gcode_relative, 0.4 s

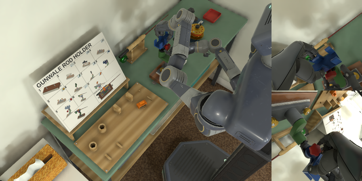R 520 -214 180, 100 -4 -4, 2 94 -35, 43, tips 15 8 124, 13 89 125, 6 44 74, -10 40 66, -21 39 59. L 560 -197 228, -1 0 -100, -100 2 1, 38, tips 17 -21 124, 24 -74 126, 6 -73 125, -10 -43 56, -22 -42 51. Base. Camera 22 683 1252, 35 -42 -83, -77 -64 0

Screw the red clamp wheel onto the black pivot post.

T1 G91 G1 X0.7 Y-0.8 Z9.0 A0.0 B0.0 C0.0 S38.8
T1 M100 (index) 1.1 -2.9 -0.4
T2 G91 G1 X0.0 Y0.0 Z0.0 A0.0 B0.0 C0.0 S23.0
